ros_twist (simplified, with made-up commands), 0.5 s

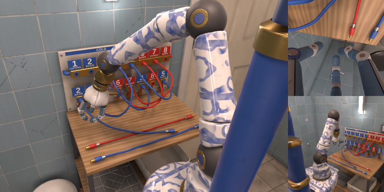R 505 190 133, 22 26 -94, -86 51 -6, 28, tips 0 -39 146, 11 7 147, -11 7 146. Base. Camera -172 389 675, 70 -46 -54, -52 -85 4

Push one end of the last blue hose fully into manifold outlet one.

twist: {linear: {x: -0.190, y: 0.001, z: -0.095}, angular: {x: -0.03, y: -0.05, z: 1.07}}
gripper: {position: 0.028}
thumb: {thumb_x: 0.000, thumb_y: 0.000, thumb_z: 0.000}
index: {index_x: 0.000, index_y: 0.000, index_z: 0.000}
middle: {middle_x: 0.000, middle_y: 0.000, middle_z: 0.000}
cmd_vel: {linear: {x: 0.000, y: 0.000}, angular: {z: 0.000}}
